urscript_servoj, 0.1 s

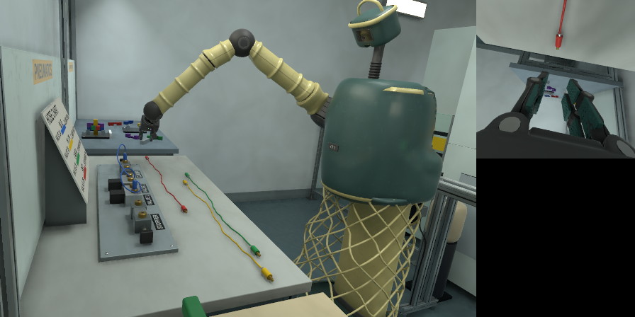R joints 126 10 -12 81 -65 -52 -50, 840 -621 131, -2 -79 -61, 99 -10 9, 36. Torso joints 630. Camera 1126 1015 448, -43 -87 -24, -90 42 10
servoj([2.1905, 0.1750, -0.2180, 1.4202, -1.1427, -0.9061, -0.8724])
rq_move(172)
set_torso([0.630])

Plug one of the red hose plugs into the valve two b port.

servoj([2.1341, 0.1499, -0.2495, 1.4268, -1.2262, -0.8823, -0.8689])
